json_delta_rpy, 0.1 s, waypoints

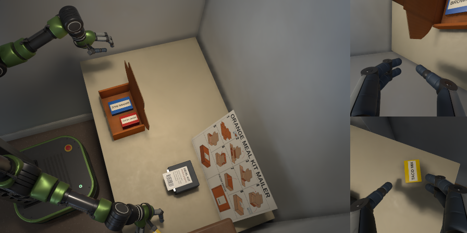R 454 -554 853, 19 -49 -85, -92 -38 1, 69, tips 0 -44 145, 12 42 146, -12 43 147. L 544 233 1033, 72 -4 -70, -70 3 -72, 29, tips 0 24 145, 12 -23 147, -12 -23 147. Base. Camera 406 -577 2106, 24 33 -91, 91 -40 10

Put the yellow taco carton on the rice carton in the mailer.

{"right": {"position": {"x": -1.3, "y": -17.4, "z": -6.2}, "rotation": {"roll": 0.0, "pitch": -0.7, "yaw": -1.9}, "thumb": {"thumb_x": 0.0, "thumb_y": -0.3, "thumb_z": 0.0}, "index": {"index_x": 0.0, "index_y": 0.2, "index_z": 0.0}, "middle": {"middle_x": 0.0, "middle_y": 0.4, "middle_z": 0.0}}, "left": {"position": {"x": -0.1, "y": 0.4, "z": 0.4}, "grip": 0.24, "thumb": {"thumb_x": 0.0, "thumb_y": 0.9, "thumb_z": 0.1}, "index": {"index_x": 0.0, "index_y": 0.1, "index_z": 0.1}, "middle": {"middle_x": 0.0, "middle_y": -0.4, "middle_z": 0.1}}, "base": {"forward": 0.2, "left": 0.0, "turn_left": 0.0}}
